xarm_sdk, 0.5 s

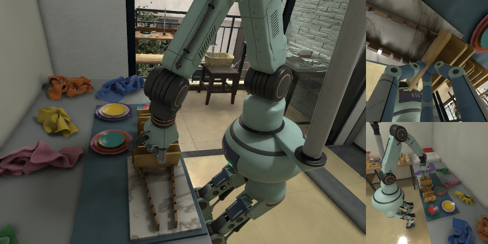R 353 126 114, 0 -29 -96, 2 -96 29, 1, tips 0 -13 146, 6 4 144, -5 4 146. Base. Camera 439 627 548, -24 -81 -53, -97 23 9
arm.set_servo_cartesian([353.4, 125.8, 114.5, 163.2, 0.4, 0.9])
arm.set_gripper_position(9)
arm.move_thumb(0.0, -12.7, 145.8)
arm.move_index(6.1, 4.2, 144.3)
arm.move_middle(-4.9, 3.7, 145.5)
base.move(0.0, 0.0, 0.0)

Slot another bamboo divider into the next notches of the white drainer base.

arm.set_servo_cartesian([352.6, 118.2, 113.3, 169.8, 0.4, 1.0])
arm.set_gripper_position(21)
arm.move_thumb(1.0, 3.5, 136.8)
arm.move_index(-9.6, -5.8, 133.2)
arm.move_middle(13.1, -7.3, 132.5)
base.move(-0.2, -0.1, 0.0)
